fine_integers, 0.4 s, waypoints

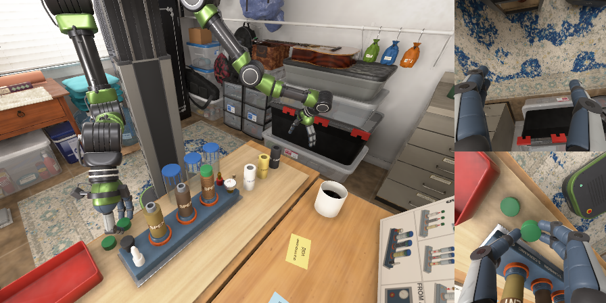R 572 -299 902, -1 0 -100, -88 47 1, 26, tips 0 -22 145, 12 21 146, -12 21 147. L 441 593 790, 0 0 -100, -100 0 0, 126, tips 0 75 145, 12 -74 147, -12 -74 147. Base. Camera 1014 -248 1383, -68 44 -59, 55 84 -1
57200,-29938,90245,16091,-26911,-81,2607,0,-2240,14512,1152,2074,14643,-1152,2081,14690,44147,59292,79033,22200,-22190,-1,12610,0,7519,14543,1151,-7409,14653,-1151,-7409,14652,0,0,0

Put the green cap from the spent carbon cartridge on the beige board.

57254,-29923,88603,16099,-26930,-26,1114,0,-1419,14287,1152,1480,14456,-1151,1291,14505,44158,59318,79011,22198,-22189,5,12610,0,7519,14542,1151,-7410,14652,-1151,-7410,14652,0,1,-3
